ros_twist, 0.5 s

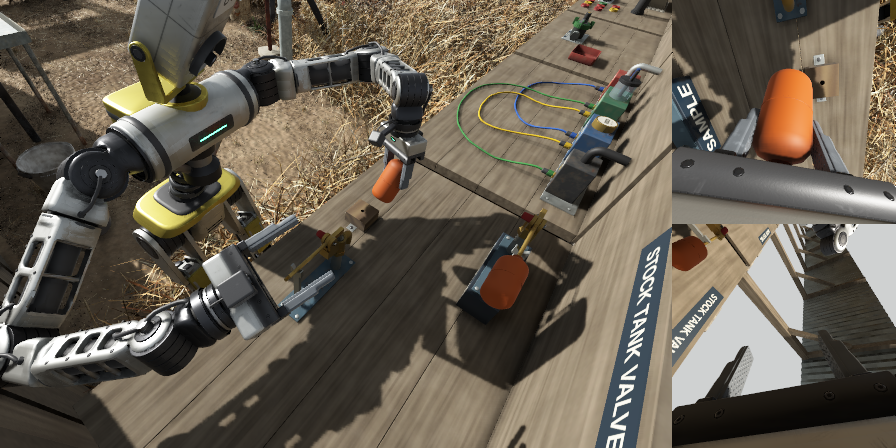R 474 -169 368, 41 86 30, -89 32 31, 79. L 453 227 208, 10 -4 -99, -86 50 -11, 57. Base. Camera 624 -383 731, -30 58 -76, 84 54 8

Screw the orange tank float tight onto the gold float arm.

right_twist: {linear: {x: -0.078, y: -0.068, z: -0.096}, angular: {x: -0.37, y: -0.63, z: 0.07}}
right_gripper: {position: 0.079}
left_twist: {linear: {x: -0.048, y: -0.225, z: 0.065}, angular: {x: -0.53, y: 0.24, z: 0.17}}
left_gripper: {position: 0.052}
cmd_vel: {linear: {x: 0.000, y: 0.000}, angular: {z: 0.000}}
